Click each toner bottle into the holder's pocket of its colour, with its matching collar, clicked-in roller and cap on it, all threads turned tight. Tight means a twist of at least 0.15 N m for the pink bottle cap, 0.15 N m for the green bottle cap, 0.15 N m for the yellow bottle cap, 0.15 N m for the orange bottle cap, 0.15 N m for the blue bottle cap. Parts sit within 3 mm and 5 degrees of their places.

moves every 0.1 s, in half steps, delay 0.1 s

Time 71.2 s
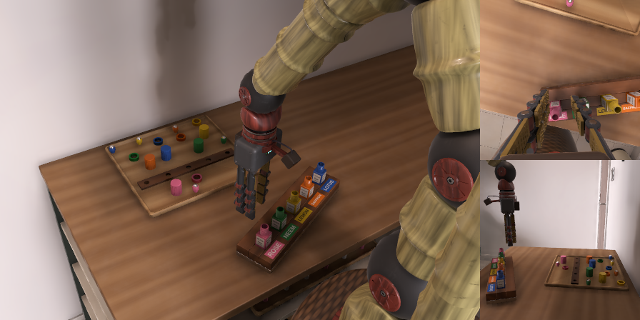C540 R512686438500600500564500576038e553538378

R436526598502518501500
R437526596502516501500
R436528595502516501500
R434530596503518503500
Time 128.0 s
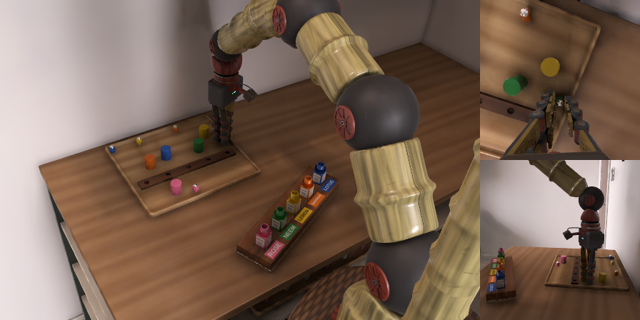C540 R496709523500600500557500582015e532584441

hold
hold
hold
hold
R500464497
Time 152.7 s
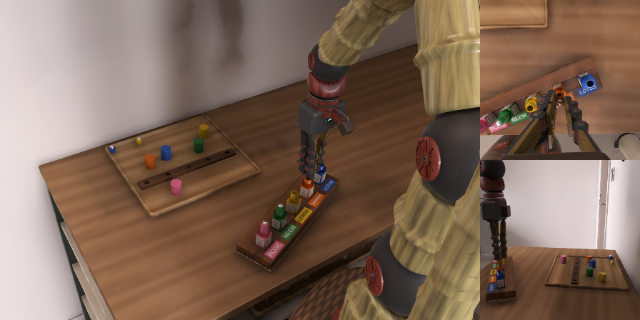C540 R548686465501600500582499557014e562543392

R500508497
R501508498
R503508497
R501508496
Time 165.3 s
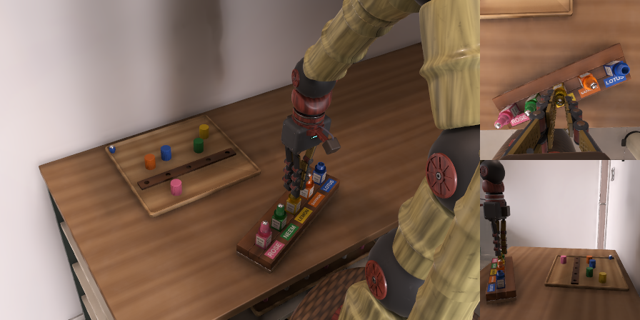C540 R539688452500600500583500556014e560541384

R501508498
R501508498
R503508497
R501510496
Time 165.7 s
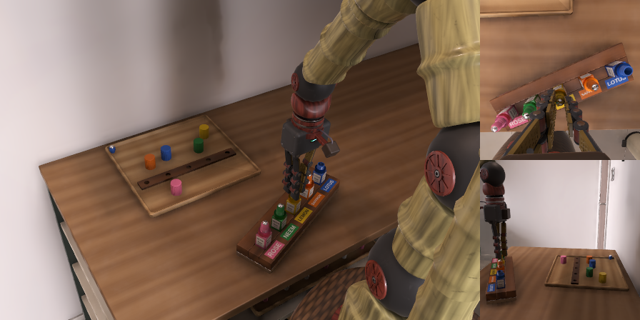C540 R539689452500600500583500556014e560542386

R502514494
R502520494
R502522494
R501498498500500500500
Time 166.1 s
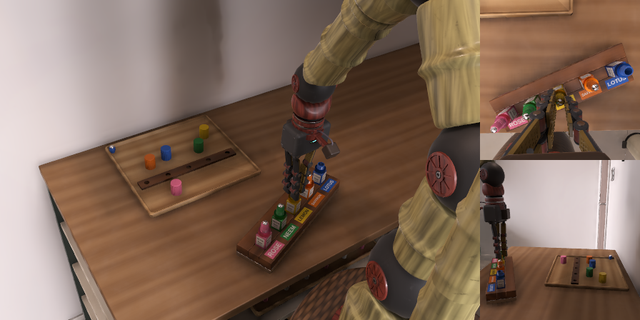C540 R539690452499600501583500556014e560542386

hold
hold
hold
hold
hold
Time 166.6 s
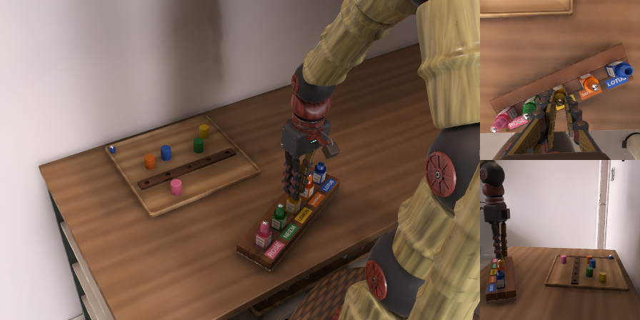C540 R539690452500600501583500556014e560542385

R501496498498500499500
R501494498
hold
hold
hold
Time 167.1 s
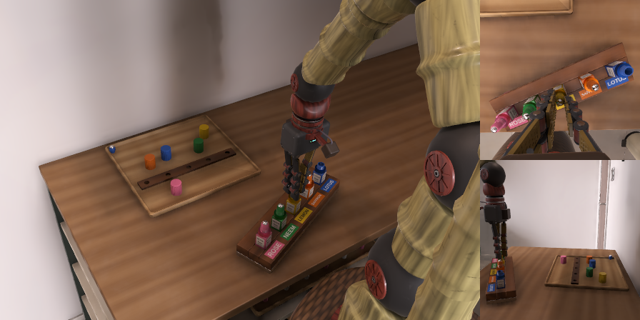C540 R539690452500600500583500556014e560542386

hold
R501496498500500500510
hold
hold
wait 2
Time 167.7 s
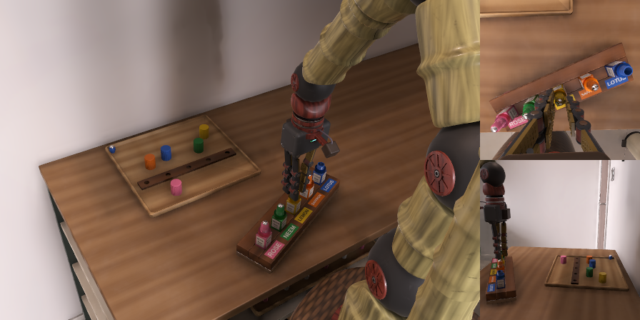C540 R539690452500600500583500556025e560542386

hold
hold
hold
R496470499
R486446504500500500503
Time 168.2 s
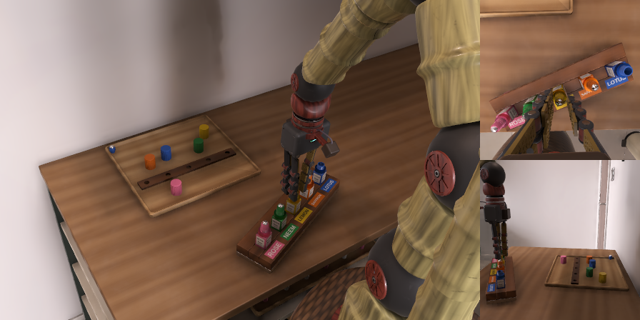C540 R539689452500600500583500556025e560542386

R456450518
R426476532
R400498547502498501500
R390508553
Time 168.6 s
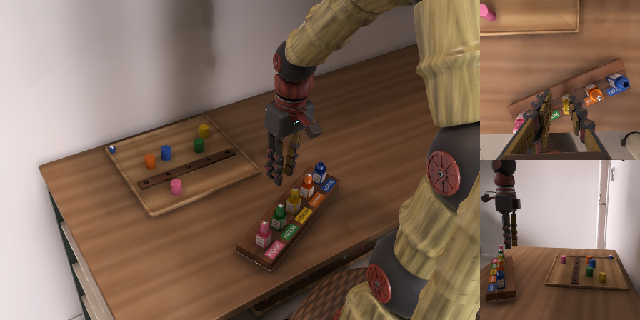C540 R528681458500600500582499557027e557541385

R388512552
R388514549
R388518549502500504500
R388518549
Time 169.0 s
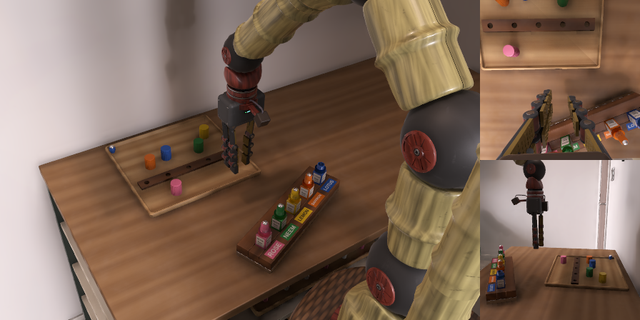C540 R500685471500600501582499557028e542549401

R388518552
R387518553
R387518553503500503500
R385518552
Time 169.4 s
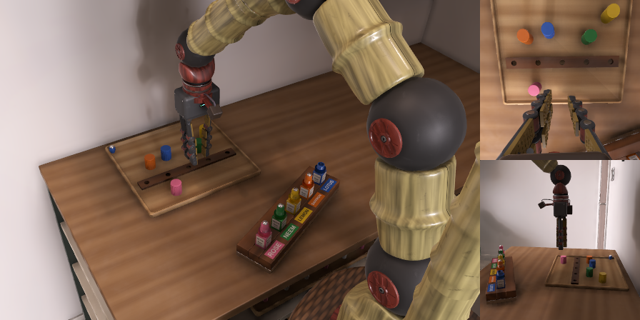C540 R475690482500600501582499557028e527560412

R386518551502500504500
R388518552
R388516552505500504500
R388518552
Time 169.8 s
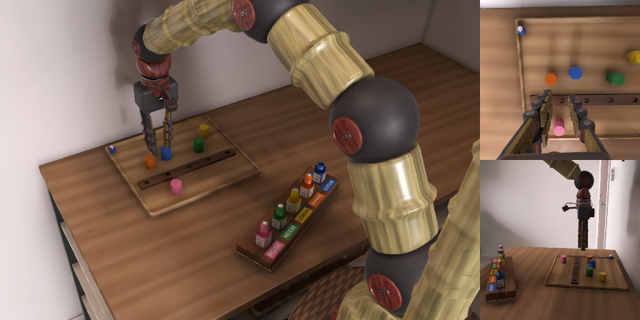C540 R451694494500600502582499557028e512575421

R391518552
R396518551
R409518543502498504500
R425518536
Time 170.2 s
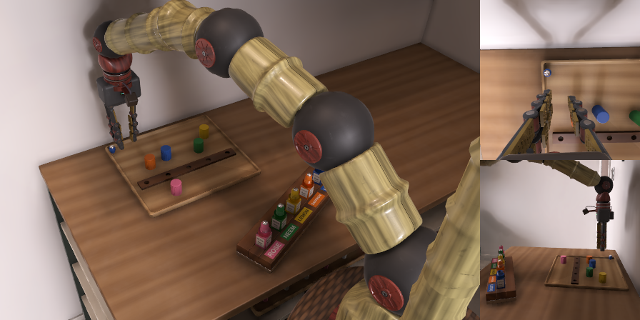C540 R430698503499600502582499557028e502591428

R454520524
R477524512
R495514503503500503500
hold
